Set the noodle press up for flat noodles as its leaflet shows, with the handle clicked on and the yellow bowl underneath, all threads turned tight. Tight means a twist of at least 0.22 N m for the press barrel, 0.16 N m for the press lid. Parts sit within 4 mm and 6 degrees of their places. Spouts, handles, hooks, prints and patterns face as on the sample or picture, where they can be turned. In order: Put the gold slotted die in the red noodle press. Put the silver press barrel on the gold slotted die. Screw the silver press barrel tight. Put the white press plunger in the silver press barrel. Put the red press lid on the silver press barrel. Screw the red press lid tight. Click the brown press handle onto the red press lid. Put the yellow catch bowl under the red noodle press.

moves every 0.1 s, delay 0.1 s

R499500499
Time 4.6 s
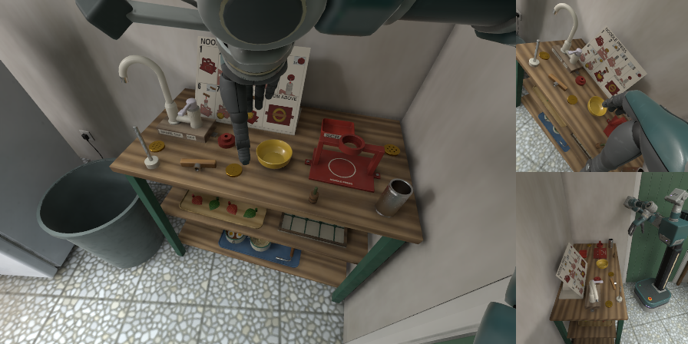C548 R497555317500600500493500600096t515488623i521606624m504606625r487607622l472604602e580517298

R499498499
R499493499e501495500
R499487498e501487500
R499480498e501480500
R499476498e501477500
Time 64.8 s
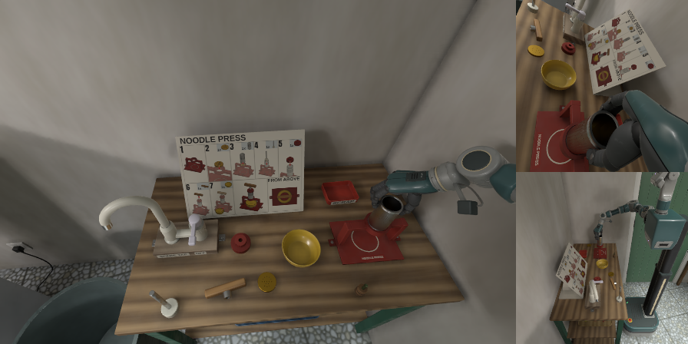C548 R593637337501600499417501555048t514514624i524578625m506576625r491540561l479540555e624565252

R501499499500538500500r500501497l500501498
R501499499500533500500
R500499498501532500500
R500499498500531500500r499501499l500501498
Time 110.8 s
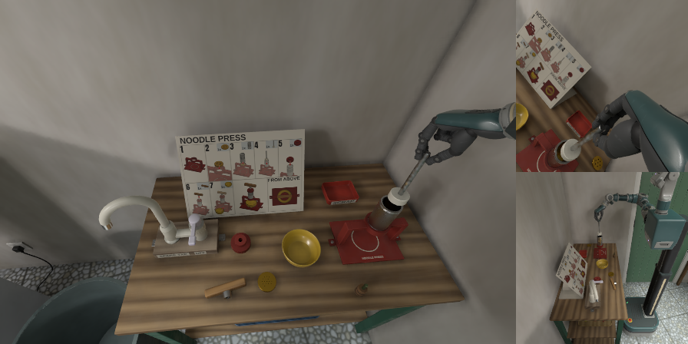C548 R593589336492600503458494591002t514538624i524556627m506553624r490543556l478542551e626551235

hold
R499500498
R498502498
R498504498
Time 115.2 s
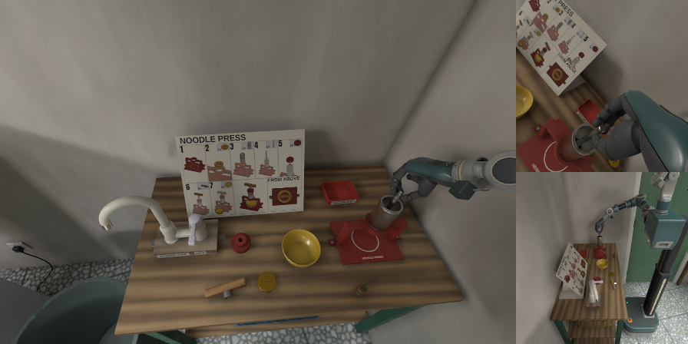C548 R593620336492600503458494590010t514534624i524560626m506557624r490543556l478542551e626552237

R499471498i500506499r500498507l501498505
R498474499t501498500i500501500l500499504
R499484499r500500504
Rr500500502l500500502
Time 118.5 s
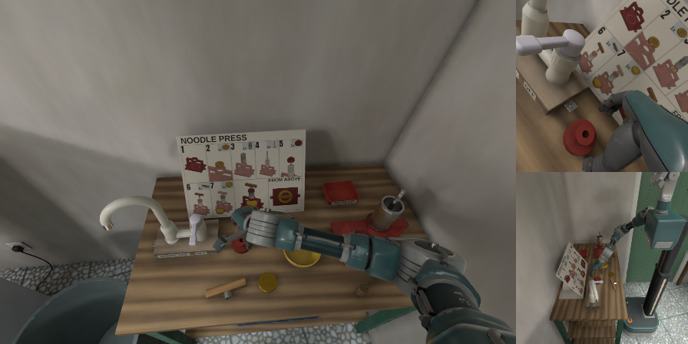C548 R491672334500600500458501591077t515501624i524593626m507593625r490540566l479540559e579614285

hold
hold
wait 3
R500500500
hold
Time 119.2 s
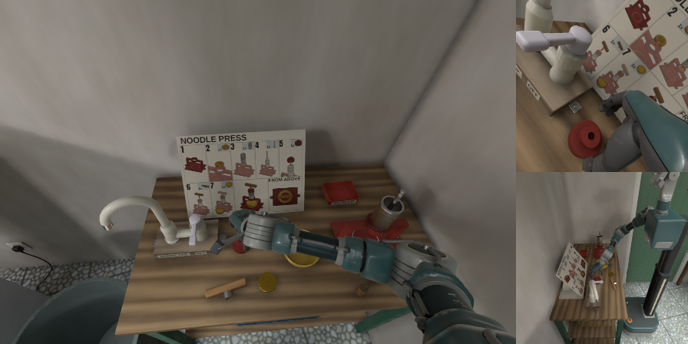C548 R490674333500600500458500591077t515501624i524593626m507593625r490540566l479540559e578615284

hold
R499499500
hold
hold
R500507498e500499501
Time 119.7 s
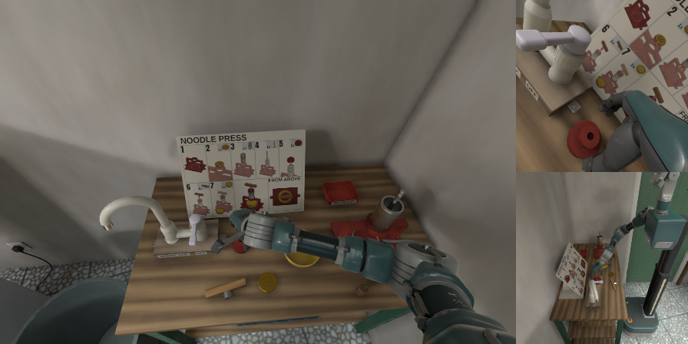C548 R490674334500600500458500591077t515501624i524593626m507593625r490540566l479540559e578615284

R500514497
R500519497
R500519497t500503500i500499500m500497500
R500516498t500506500i500497500m500495500
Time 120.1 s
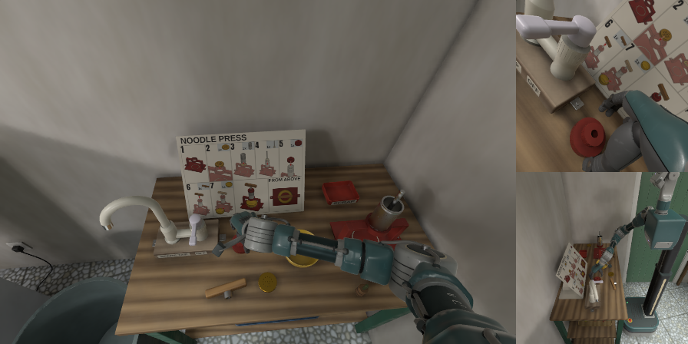C548 R490678333500600500458500591077t515501624i524593626m507593625r490540566l479540559e577616284

R500513498m500495500
Rt500505500i500497500m500495500
R499502499500501499500t500505500i500497500m500495500
R499500500500500499500t500505500i500497500m500495500
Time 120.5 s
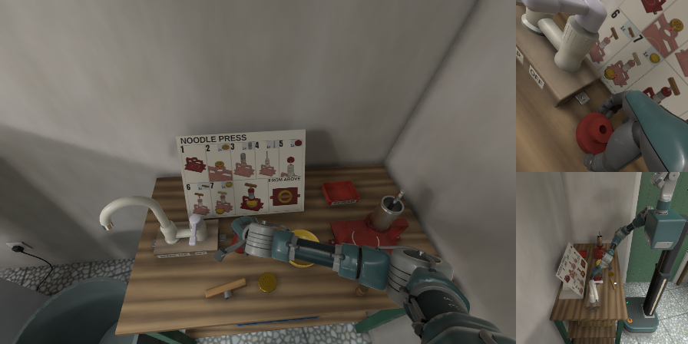C548 R490684333500600500458500591067t515507624i524590626m506587625r490540566l479540559e576618282

R499500499500499500500t500500501i500497500m500495500
Rt500499500i500497500m500501500
R500499499500500500500i500496500m500501500
Rt500498500
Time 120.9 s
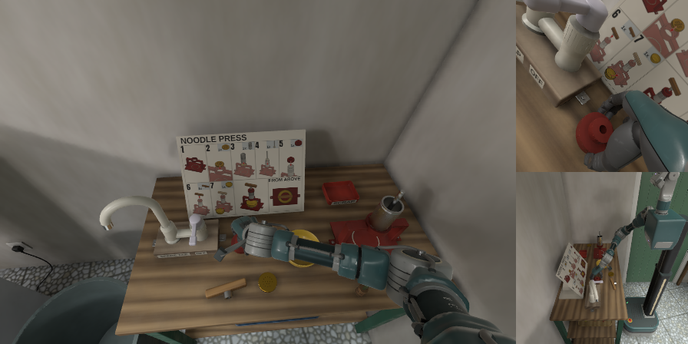C548 R490684333500600499457501590063t515507625i524586626m506584626r490540566l479540559e576618282

Rt500501500i499501500m500499500
R499500499t500509500i499498500m500495499r500501498l500500499
Rt501518499i499494500m500492499r500500497l500500497
Rt501521498i499491499m500490498r500500497
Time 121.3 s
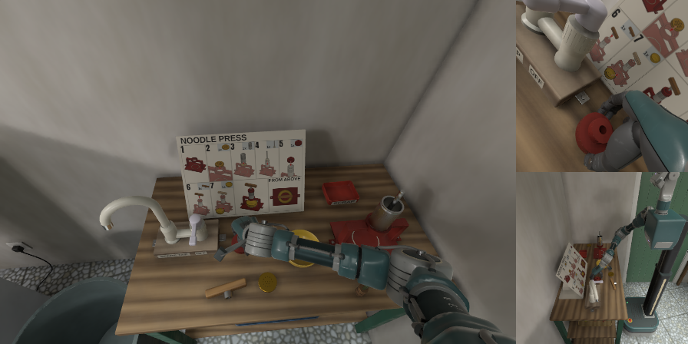C548 R490684333500600499458501591062t515508625i523585626m506584625r490540566l479540559e576618282

Ri499490499r500500497l501501498
R500498499t501520498i499488499m500488498r500500497l501501498
R505488499500499500500r500500497l501501498
R512477499501497500500r500500497l500500498
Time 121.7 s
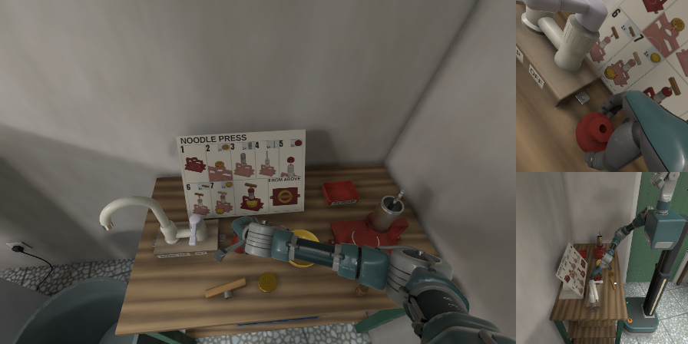C548 R490684333500600499458501591058t515510625i523584625m506583625r490540562l479540556e576618282

R524466500501495500500t501521497m500490498r500501497l500500498
R534460500500492500500e540467502
R541456500500490500500i499490499r500501498l500501498e545459500
R543456500500489500500e545456496
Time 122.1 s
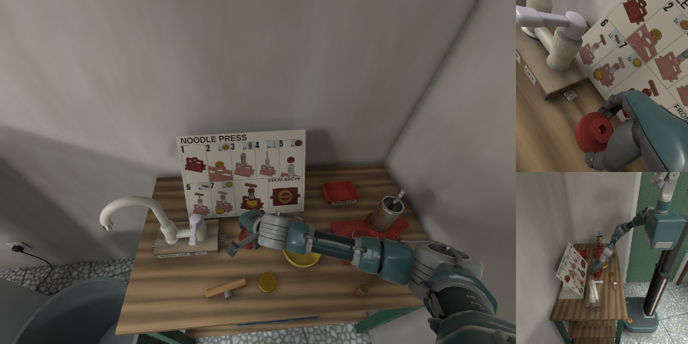C548 R499672333500600500452500588058t515509624i524583626m506582625r490541559l479541553e587610283

R543458499500489500500e543455490
R543458500500489500500r500501499l500500499
R543458500500488499500
R543457500500488499500
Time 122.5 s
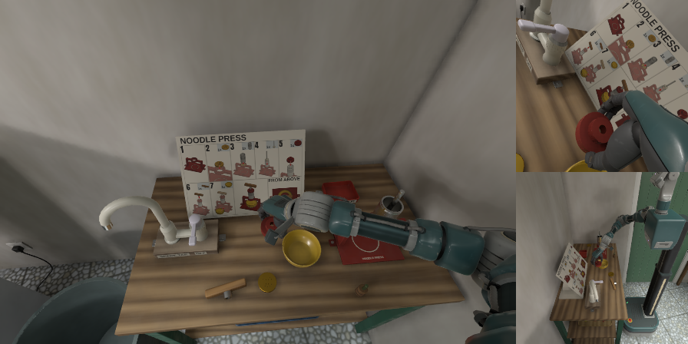C548 R516655333500600500439500579058t515509624i524583625m506582625r490541557l478542552e604592279

R542457501499487500500r499501499
R542457501499487500500
R544458502500486500500
R545460501500486500500
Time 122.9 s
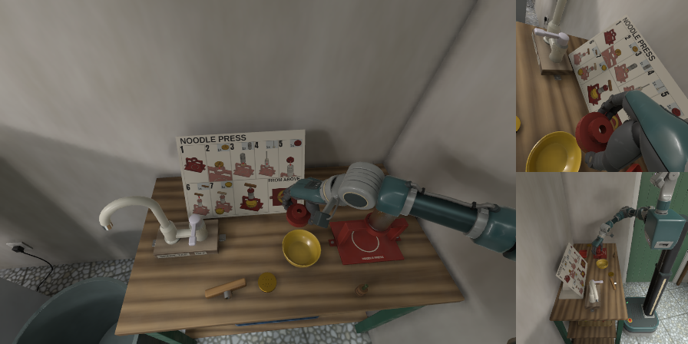C548 R534638334500600500426500567058t515509624i524583625m506582625r490543556l478541551e616575270

R546462501500485500500
R547463501499484499500
R549466502499483499500
R551469502500482500500
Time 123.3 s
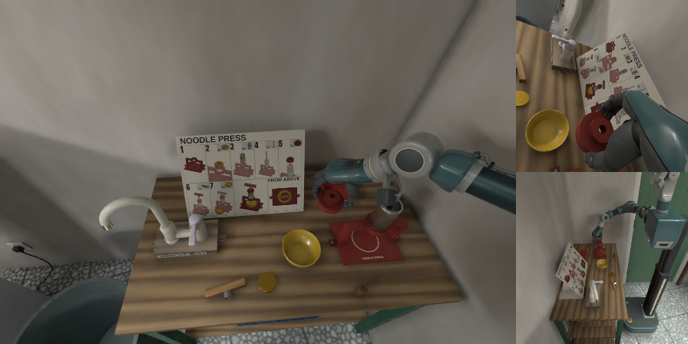C548 R552622335501600500414500551058t515509624i524583625m506582625r489543556l478541551e622566260

R553474502500482500500
R555478502500482500500
R555485502499482500500
R552492502500483500500
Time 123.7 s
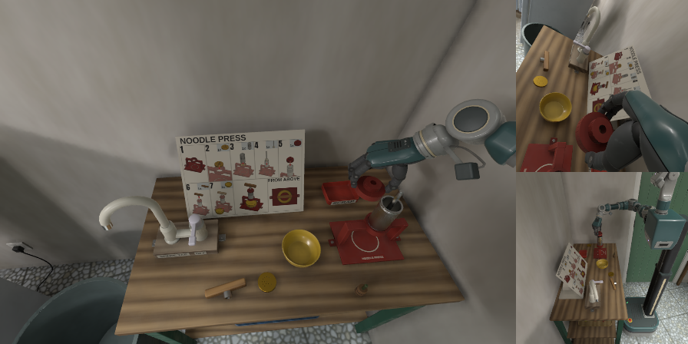C548 R574611336500600501404500529058t515509624i524583625m506582625r489543556l478541551e623562256

R540501501500486499500
R525508500500491499500
R511508499499495499500
hold
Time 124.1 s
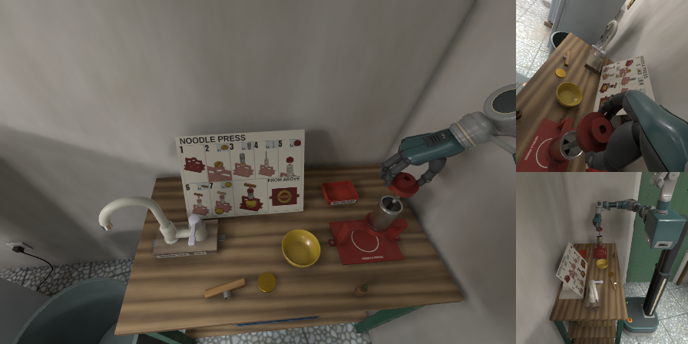C548 R591610337499600501401499510058t515509624i524583625m506582625r489543556l478541551e623563257

hold
hold
hold
R499506499
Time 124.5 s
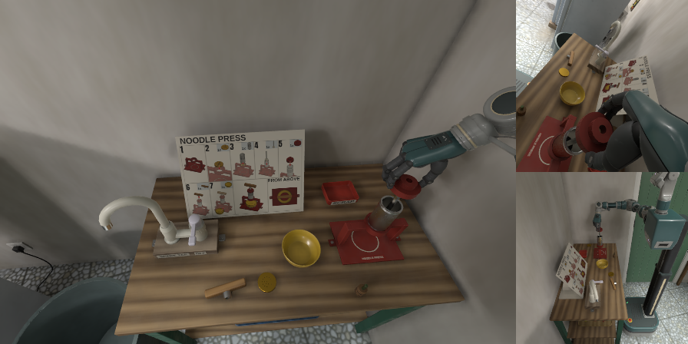C548 R592611336500600500400500509058t515509624i524583625m506582625r489543556l478541551e623563258

R500511498
R500514498
R500511498
R499509498
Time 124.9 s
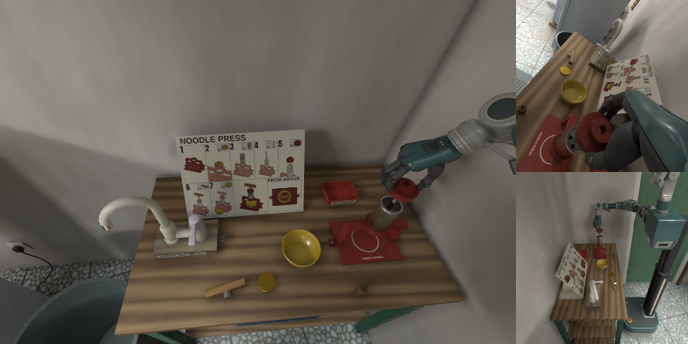C548 R592615336500600500400500509058t515509624i524583625m506582625r489543556l478541551e622564258

R498507499
R498504499
hold
hold
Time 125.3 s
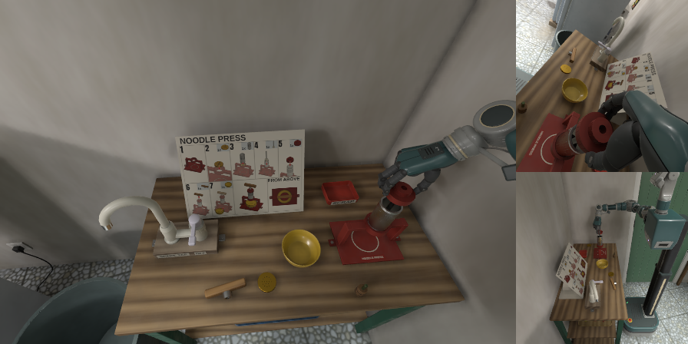C548 R592618336500600500400500509058t515509624i524583625m506582625r489543556l478541551e622565258

hold
hold
R499499498
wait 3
R498508498
R498517498
R498522498e499502503
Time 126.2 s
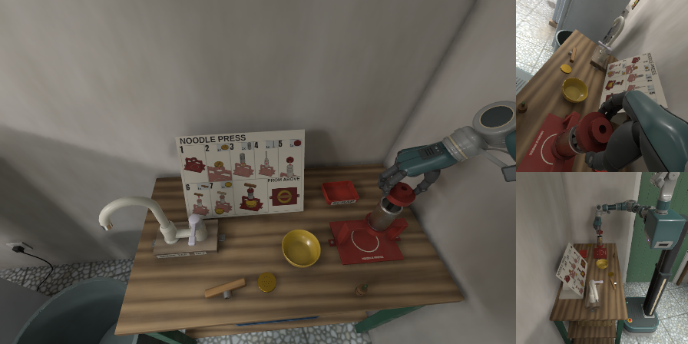C548 R592619336500600500400500509058t515509624i524583625m506582625r489543556l478541551e622565258

R499519499
R499515499
R499512499
R499506498
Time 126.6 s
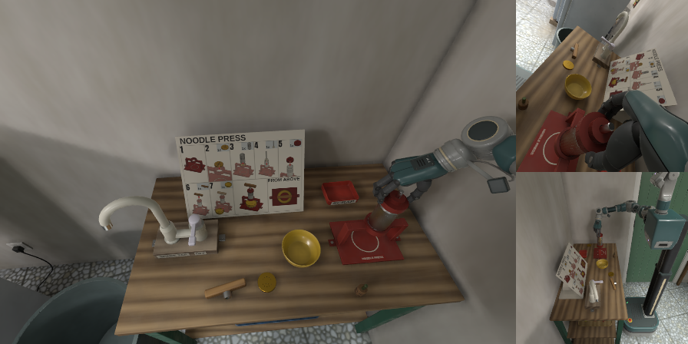C548 R592628336500600500400500509058t515509624i524583625m506582625r489543556l478541551e622566259

hold
R498499498
hold
hold
R499499499500522500500
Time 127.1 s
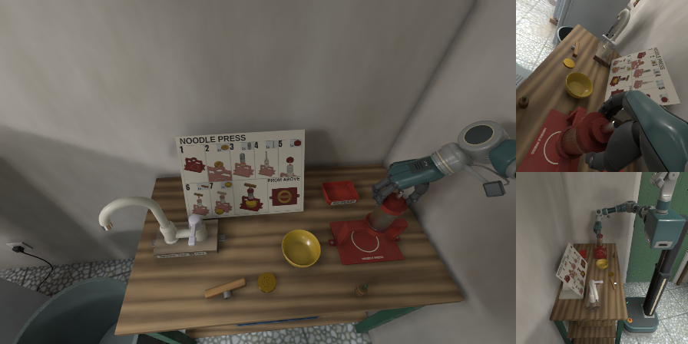C548 R592630336501600500400501509058t514509624i523583625m506582625r489543556l478541551e622566259

R500499499500544500500
R501499498500553500500
R501499498500549500500
R501500499500544500500
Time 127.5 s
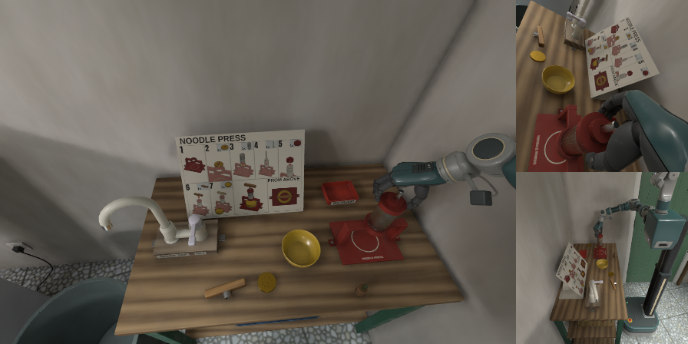C548 R593630336501600499415501552058t513509624i524583625m506582625r489543556l478541551e625561249

R501500499501539500500t504521498
R500499498501536500500
R500499498500535500500
R500499498500535500500
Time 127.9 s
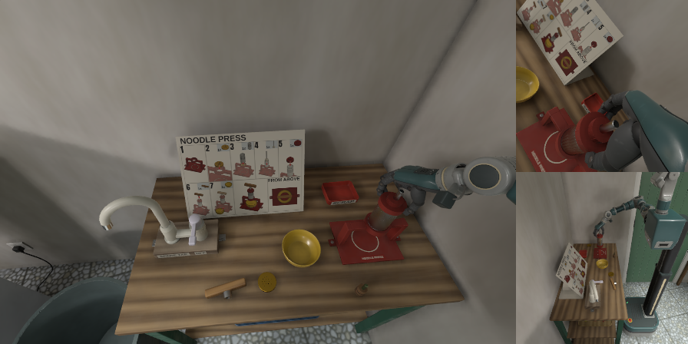C548 R594630336501600499455501589058t515510624i524583625m506582625r489543556l478541551e626556241

R500500498500534500500
R499500498501534500500
R499500498500539500500
R500499498500545500500
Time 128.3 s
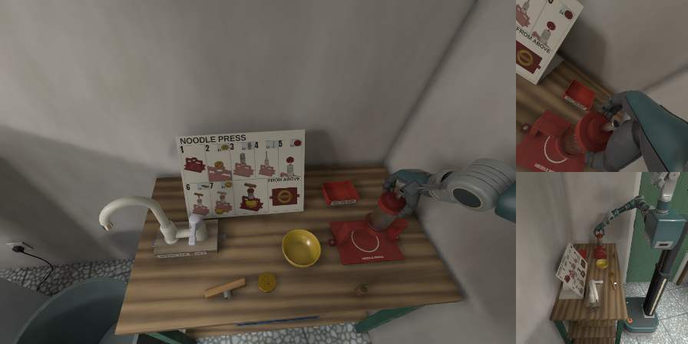C548 R594630336501600499501501600058t516510624i524584625m506582625r489543556l478541551e626556241

R500499498500551500500
R501499498501555500500
R501499498500558499500e491524540
R501499498500559499500
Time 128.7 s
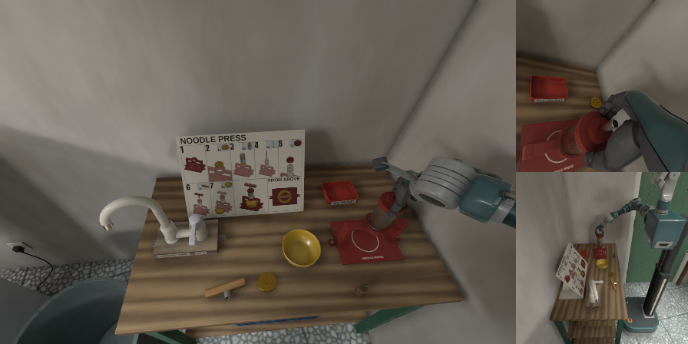C548 R594630335499600499563501578058t516509624i524583625m506581625r489543556l478541551e625562250

R501499498499559499500t499522498
R501499498499559500500
R500499497499551499500t500514499i499495500m500496499
R500499497499531499500t502503500i500499500m500499500
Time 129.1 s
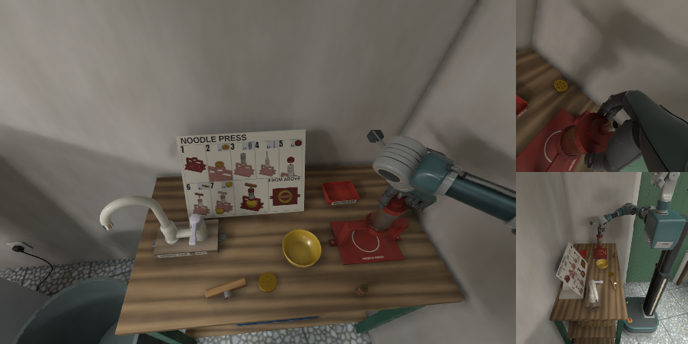C548 R594630334499600500600501509058t514507624i524581625m506580625r489543556l478541551e619572267

R500499496t503500500i500502500m500501500
R500499496500503500500t502500500i500503500m500502500
R500500498t501500500i500503500m500503500
Rt501500500i500503500m500504500
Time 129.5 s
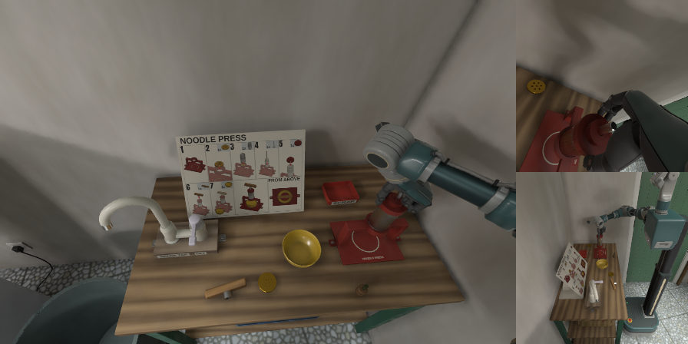C548 R594629333500600500598500482063t516504624i524583625m506581625r489543556l478541551e616575271

Rt500496500i500507500m500509500r500499502l500499501
Rt500496500i500507500m500509500r501497503l501497503
Ri500505500r500498506l501498505
R499499499500491500500t499501500r500499504l501499503
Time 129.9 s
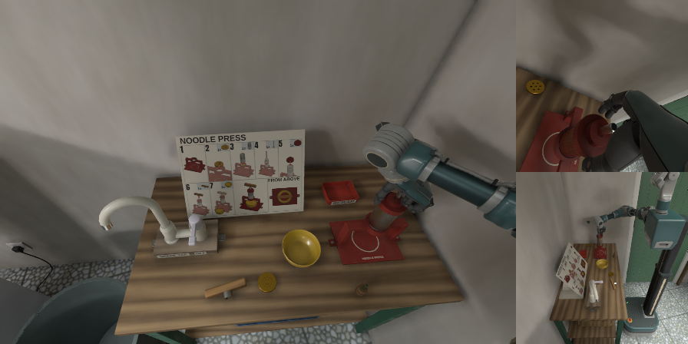C548 R594630334500600500598500481075t516500624i524590626m506590625r490541558l478540552e615575272

R499499499500471500500r500500503l500500502
R500499499500452500500t500502500r500500502l500500502
R500499499500443500500r500500502
R500499499500441500500r500500502l501500502
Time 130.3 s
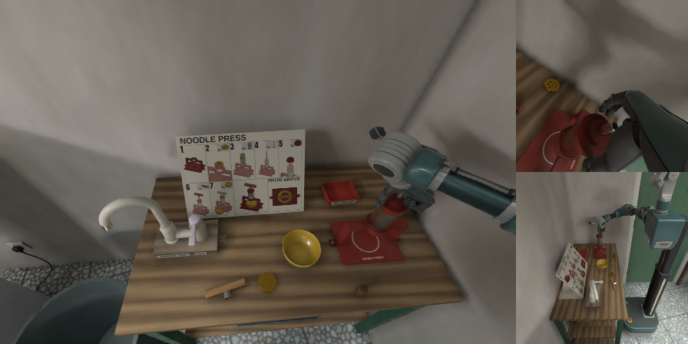C548 R594630334500600500599500515077t515500624i524592626m506592625r490540563l478539556e619572265

R499499501501441500500r500500502l501500502
R499499501501442501500r500500502
R498499501501445501500l500500501
R498499500501449501500
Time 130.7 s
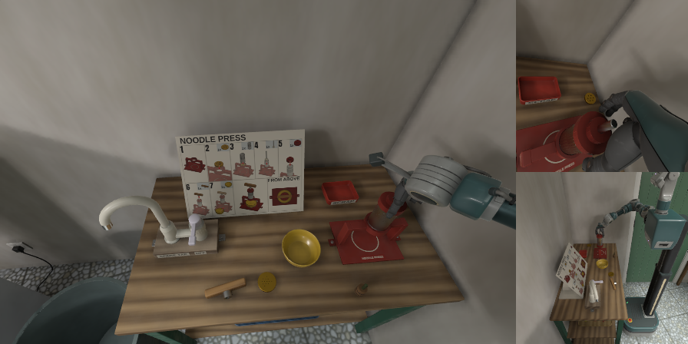C548 R594630335500600499557501582076t515501624i524592626m506592625r490540565l479539559e625561248

R498500500501456500500
R499499501501462501500
R499499501501465501500
R499499501501466501500
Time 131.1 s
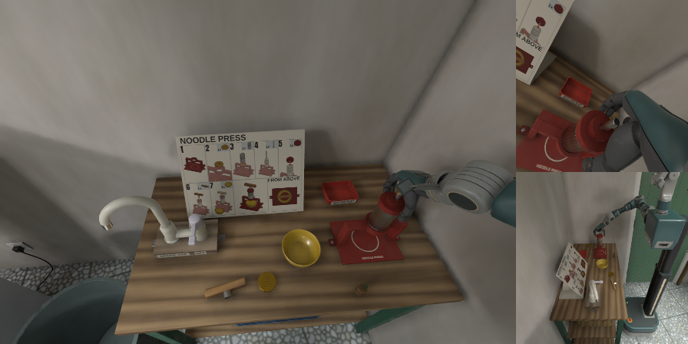C548 R594630335501600498498502600076t515501624i524592626m506592625r490540566l478539559e626555240

R499499500501466500500
R498499500501466500500
R497499500501465500500
R497499500501461500500
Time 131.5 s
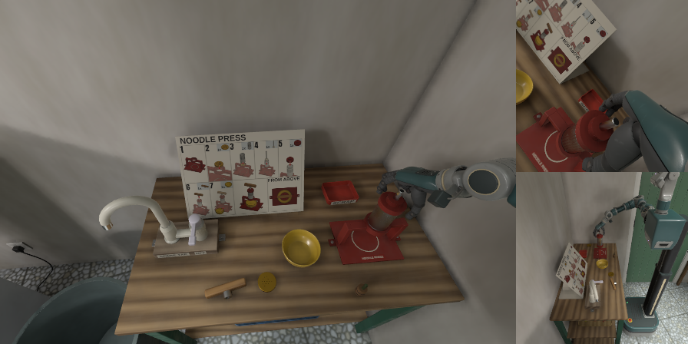C548 R594630336501600499453501588076t515501624i524592626m506592625r490540566l478539559e626556241

R497499500501456500500
R496499499500451500500e495518532
R496499499500446500500
R496498500501443500500
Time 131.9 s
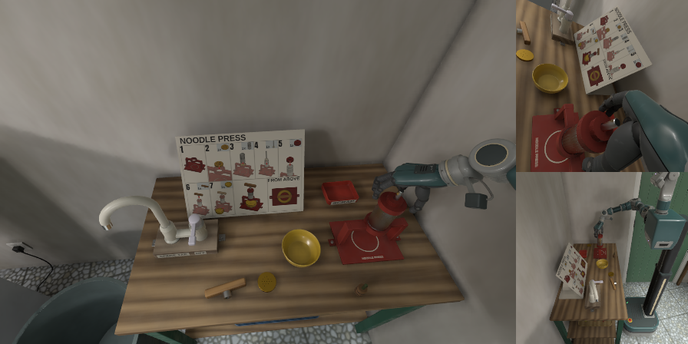C548 R593630336501600500412501548076t515501624i524592626m506592625r490540566l478539559e625562250

R496500498500441500500
R497500497500441499500
R498499497500441499500
R498499496500441499500t500507500i500496500m500495500
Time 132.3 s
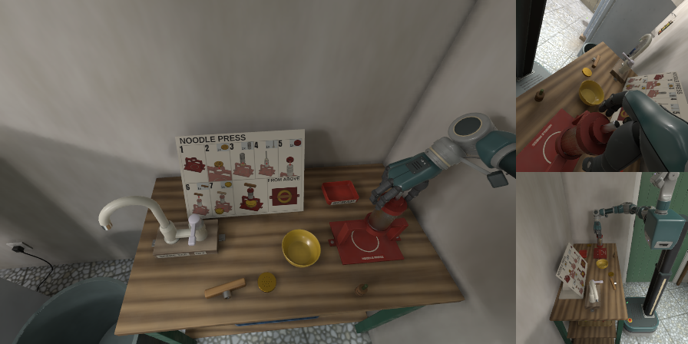C548 R592629336500600501404500471076t515501624i524592626m506592625r490540566l478539559e618569267

R498499496500441499500e479504534
R499500496500453498500t500506500i500496500m500495500e485499524
R499500497500473498500t500501500i500496500m500495500
R499500497500503499500i500496500m500495500
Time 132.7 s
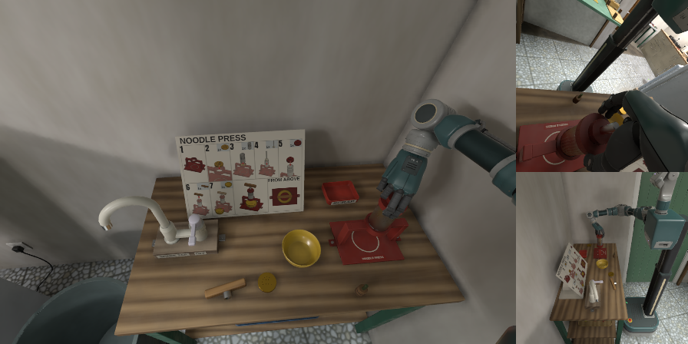C548 R591629335499600501451500413067t516506624i524588626m506587625r490540566l478539559e611571280

R499500498500533499500i500496500m500495500
R500500499500552499500i500495500m500495500
R501500499499559500500i500495500m500495500
R500500500500561500500i500495500m500500501
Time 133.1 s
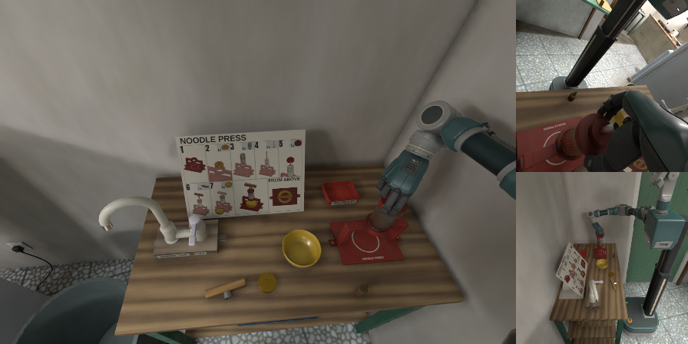C548 R591630335500600501428501431062t515505624i524583626m506581625r490540566l478539559e614572275

R501500501500561500500t501507501i500499500m500498500
R501499501500561500500t501514500i499496500m500494499r500501498l501501498
R502499500500561500500t502521499i499492499m500490498r500500497
R501500499500558500500t501520499i499490499r500500497l501500497
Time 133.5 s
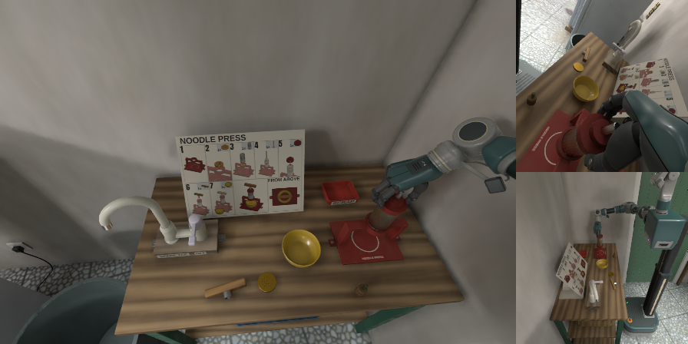C548 R592630336501600500400501506060t515507624i524582626m506581626r490540565l479539559e622567259

R501500499501553500500m499489498r500500497l500500498
R502500499501549500500m499489497r500500497l500500498
R502500499500543500500r500500497l500501498
R501499498500538500500r500500497l501501498
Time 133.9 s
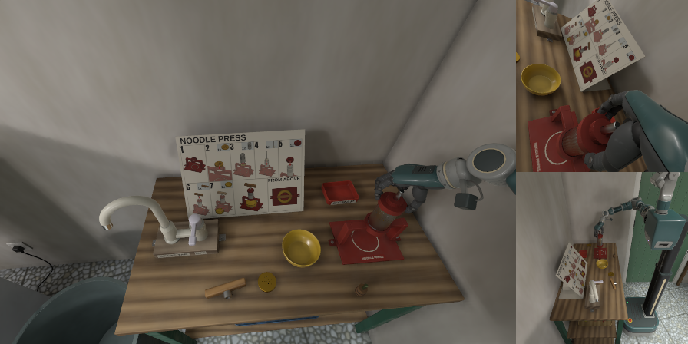C548 R593630336501600499430501572059t515508625i524582626m506581626r490540561l479540556e626559245

R501499498500535500500
R501499498501535500500i499489499m500489498r500501497l500501498
R501499498501535499500
R501500497500535499500
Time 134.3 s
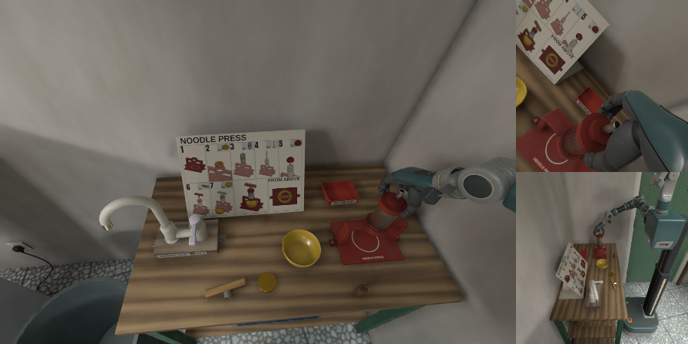C548 R593630336500600499473501596059t516508625i524582626m506581625r490541558l479541553e626555240

R501500497500537499500t500518498r500501499l500501499
R501500497500543500500
R501499497500550499500
R501499497500556499500r499501499e495523534
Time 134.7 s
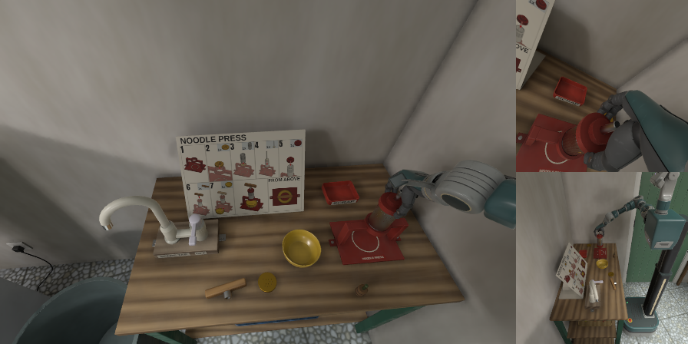C548 R594630336500600499525501597058t516508625i524582626m506581625r490542557l478542551e626557242

R501499497500558499500
R501499496499559499500t498519498
R501499495499559499500t498517499i499492499m500492498
R500499495499542499500t499507500i499497500m500497499
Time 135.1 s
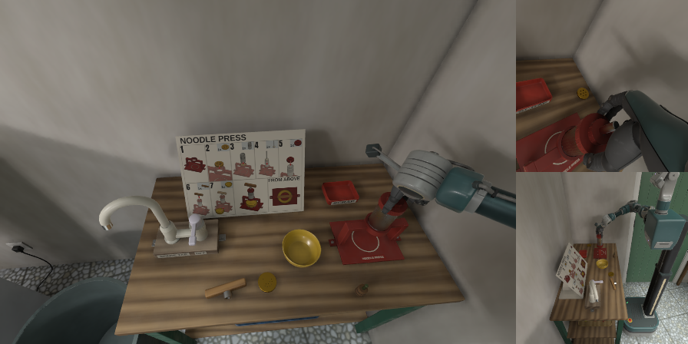C548 R594630335499600500586501551058t517507624i524581626m506580625r490543556l478542551e623567257

R500499495499521499500t500501500i500501500m500501500
Rt501500500i500502500m500502500
Rt500499500i500503500m500503500
Ri500503500m500503500
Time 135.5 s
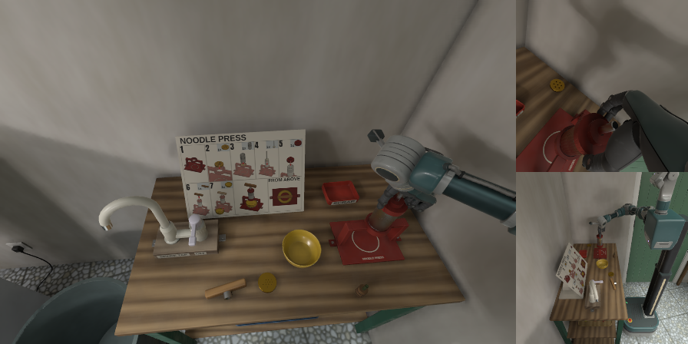C548 R594630333499600500599501514062t517504624i524582625m506581625r490543556l478542551e619572265

Rt500497500i500505500m500505500r500500501
Rt499494500i500508500m500510500r500499502l500499501
Rt498495500r500498506l501497504
Rt499499500r500499504l501498506
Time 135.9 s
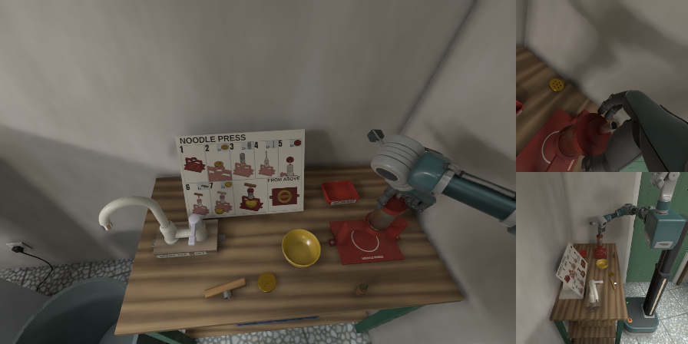C548 R594630334500600499599500515072t517501624i524588626m507587625r490542557l478542552e619572266

R498499499t499503500i499501500
Rr500500502l500500504
R498499499l500500502
Rr500500502
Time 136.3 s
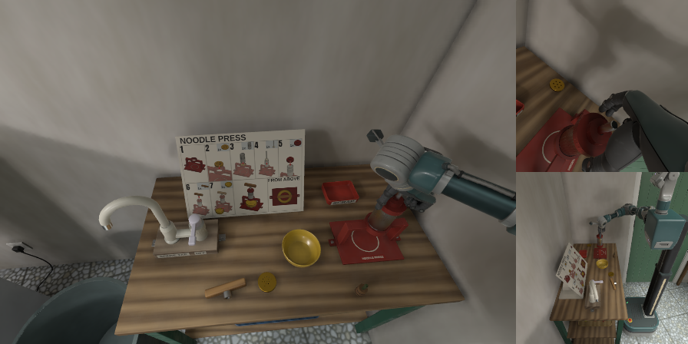C548 R594630334500600499599500515076t515501624i524592626m507593625r490541562l478540558e619572266

Rr500500502l501500501
Rr500500502
R499499499501491500500r500500502
R500499500501470500500
R500500500500452500500
